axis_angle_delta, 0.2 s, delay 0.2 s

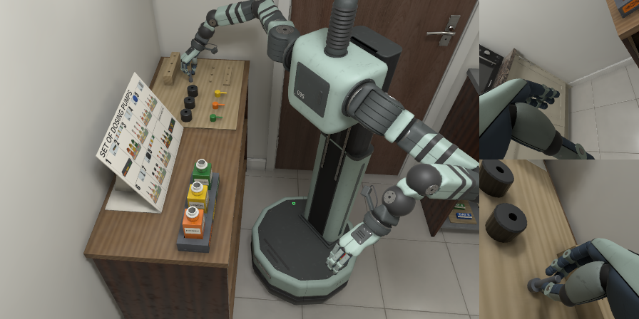R 203 -683 57, 0 -1 -100, 99 -10 0, 8, tips 13 28 105, 20 49 106, 5 49 106, -8 33 55. L 340 417 193, 1 0 -100, -100 6 -1, 81, tips 13 10 103, 18 -89 104, 3 -89 105, -11 -90 102. Base. Camera 831 685 1067, -38 -57 -73, -84 55 0

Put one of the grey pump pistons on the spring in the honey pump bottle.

right position: 0.0 -0.1 0.3; gripper: 0.5; thumb: 0.0 0.3 0.0; index: 0.0 -0.1 -0.1; middle: 0.0 0.0 -0.1; ring: 0.0 0.1 0.0
left position: 0.0 0.0 0.0
base: 0.0 0.0 0.0
